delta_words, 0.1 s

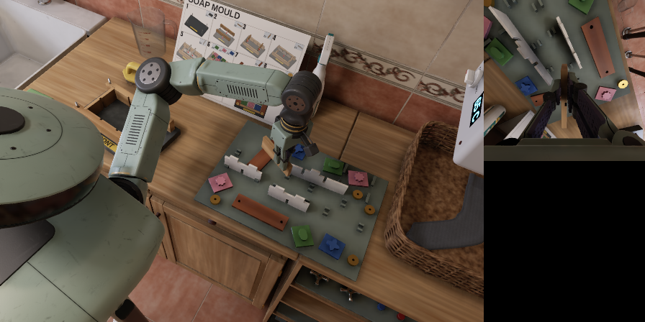R 164 775 543, 1 100 0, -83 1 -56, 9. Base. Camera 911, 6 82 57, 100 -7 0

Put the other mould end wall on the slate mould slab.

R left 61 up 3 away 17 cw 11 close 9
